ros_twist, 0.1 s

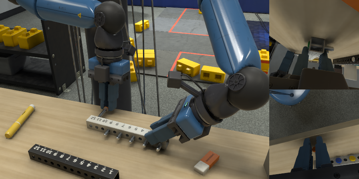R 293 -95 19, 13 -12 -98, 67 74 0, 13. L 456 -27 30, -49 -56 -67, 75 -66 0, 25. Camera 895 -204 427, -82 25 -52, 31 95 -3

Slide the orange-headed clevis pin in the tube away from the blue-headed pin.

right_twist: {linear: {x: 0.017, y: -0.015, z: 0.003}, angular: {x: 0.00, y: 0.00, z: 0.00}}
right_gripper: {position: 0.000}
left_twist: {linear: {x: 0.000, y: 0.000, z: 0.000}, angular: {x: 0.00, y: 0.00, z: 0.00}}
left_gripper: {position: 0.000}
